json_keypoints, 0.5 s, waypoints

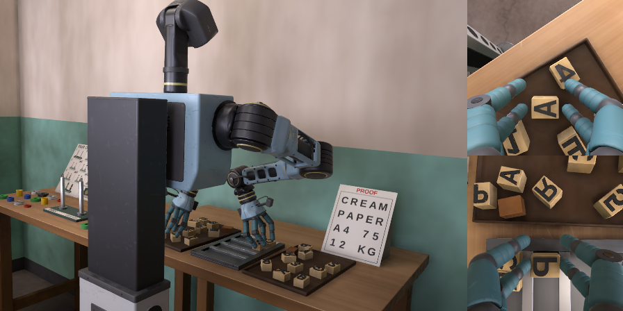R 394 -72 50, 11 -40 -91, -99 -1 -11, 36, tips 19 -26 131, 19 26 131, -19 26 131, -19 -26 132. L 281 236 46, -34 23 -91, 57 82 0, 47, tips 19 32 131, 19 -31 131, -19 -31 131, -19 31 131. Base. Camera -718 -772 484, 79 60 -12, 60 -80 4
{"right": {"points": [380.8, -24.1, 159.4, 421.3, -72.0, 53.3, 365.8, -72.7, 47.2], "thumb": [18.6, -26.0, 131.0], "index": [18.6, 26.0, 131.1], "middle": [-18.6, 26.3, 131.3], "ring": [-18.6, -26.5, 131.6]}, "left": {"points": [321.7, 209.0, 155.6, 300.5, 263.7, 45.8, 262.4, 209.0, 46.1], "thumb": [18.6, 31.5, 131.3], "index": [18.6, -31.4, 130.9], "middle": [-18.6, -31.4, 131.0], "ring": [-18.6, 31.1, 130.7]}, "base": [0.0, 0.0, 0.000]}

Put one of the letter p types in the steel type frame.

{"right": {"points": [384.7, -26.1, 150.1, 420.7, -73.6, 42.1, 364.2, -74.2, 38.4], "thumb": [18.6, -26.4, 131.3], "index": [18.6, 26.5, 130.9], "middle": [-18.6, 21.7, 130.4], "ring": [-18.6, -21.4, 130.9]}, "left": {"points": [321.7, 208.7, 146.0, 300.8, 263.5, 36.0, 262.5, 208.5, 36.3], "thumb": [18.6, 31.7, 131.3], "index": [18.6, -31.6, 131.0], "middle": [-18.6, -30.8, 131.1], "ring": [-18.6, 30.5, 130.7]}, "base": [-0.2, 0.1, 0.000]}
